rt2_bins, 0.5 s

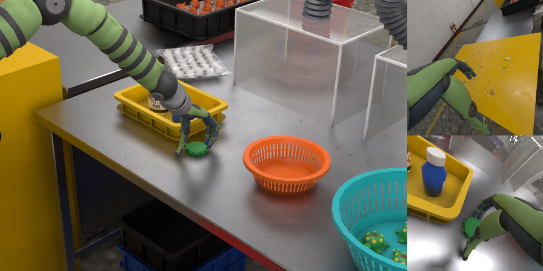R 500 -831 768, -1 1 -100, 60 -80 -2, 86, tips 15 -10 143, 23 91 144, 6 92 144. L 632 -20 1037, 0 0 -100, -100 0 0, 118, tips 15 27 141, 23 -110 144, 6 -110 144. Camera -1136 -874 1738, 87 1 -50, 1 -100 1

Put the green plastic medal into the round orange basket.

0 102 163 127 128 128 128 69 128 128 128 128 128 128 128 128 128 128 128 128 128 128 128 0 128 128 128 128 128 128 128 128 128
